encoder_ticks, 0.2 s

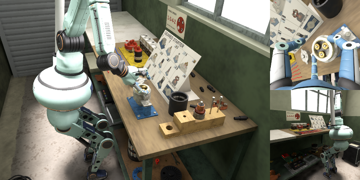R joints 70 22 128 78 59 32, 279 -313 917, 71 19 -67, -65 -18 -74, 72, tips 0 -38 146, 42 22 146, -41 21 146. Torso joints 216. Base. Camera -45 -1213 1509, 25 80 -55, 96 -29 0
2848,2302,3503,2934,2716,2410,72,0,-38,146,42,22,146,-41,21,146,216,0,0,2048

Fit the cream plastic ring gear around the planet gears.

2847,2298,3503,2933,2716,2414,74,0,-48,147,42,25,146,-42,24,146,216,0,0,2048
